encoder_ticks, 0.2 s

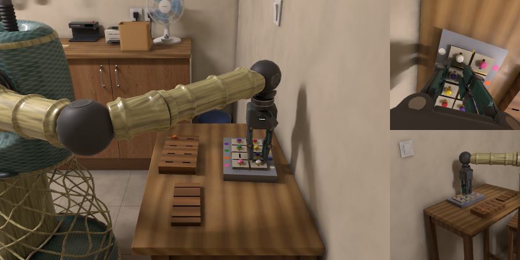R joints 96 18 90 74 95 93 -50, 871 34 57, 0 0 -100, -96 -28 0, 30. Torso joints 499. Camera 1008 -863 571, -31 84 -45, 94 35 0
3142,2249,3067,2889,3132,3104,1479,30,499

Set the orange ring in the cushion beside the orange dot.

3152,2261,3080,2928,3140,3119,1467,30,498
